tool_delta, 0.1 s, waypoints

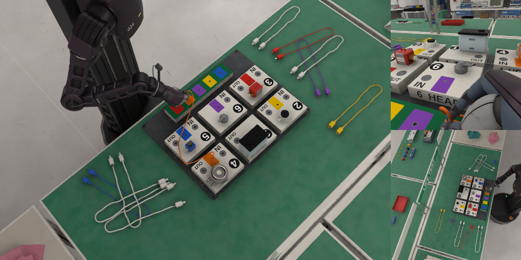R -110 1407 846, 52 73 44, 68 -4 -73, 0, tips 13 29 105, 14 43 104, 5 38 53, -8 35 47, -18 35 43. Base. Camera 1486, -5 90 44, 100 5 0

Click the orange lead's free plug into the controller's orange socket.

R496500506501499501500t500507498i500498499m500499501r500500501l501499502 B500500500
